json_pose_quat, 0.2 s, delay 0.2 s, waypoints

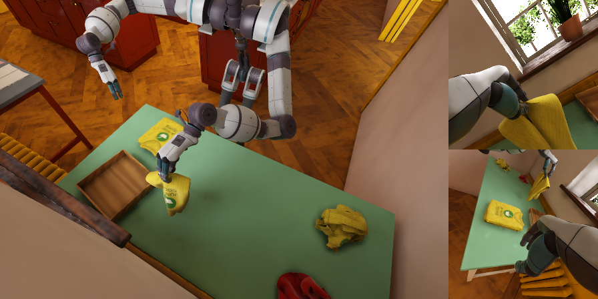R 590 -440 188, 1 1 -100, 50 87 1, 41, tips 21 27 153, 30 89 154, 6 89 154. L 899 162 296, 49 -1 -87, -87 2 -49, 0, tips 21 -45 153, 30 -65 155, 5 -62 154. Base. Camera 1124 501 974, -51 -26 -82, -48 87 2
{"right": {"position": [0.590, -0.440, 0.188], "rotation": [0.004, 0.258, 0.966, 0.004], "gripper": 0.041, "thumb": [0.021, 0.027, 0.153], "index": [0.030, 0.089, 0.154], "middle": [0.006, 0.089, 0.154]}, "left": {"position": [0.899, 0.162, 0.296], "rotation": [0.175, -0.677, 0.692, -0.180], "gripper": 0.000, "thumb": [0.021, -0.045, 0.153], "index": [0.030, -0.065, 0.155], "middle": [0.005, -0.062, 0.154]}, "base": [0.000, 0.000, 0.000]}

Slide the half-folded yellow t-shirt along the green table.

{"right": {"position": [0.589, -0.440, 0.188], "rotation": [0.004, 0.254, 0.967, 0.007], "gripper": 0.042, "middle": [0.006, 0.089, 0.155]}, "left": {"position": [0.947, 0.209, 0.284], "rotation": [0.178, -0.679, 0.688, -0.184], "thumb": [0.024, -0.068, 0.146], "index": [0.029, -0.051, 0.149], "middle": [0.007, -0.056, 0.151]}, "base": [0.000, -0.001, 0.000]}
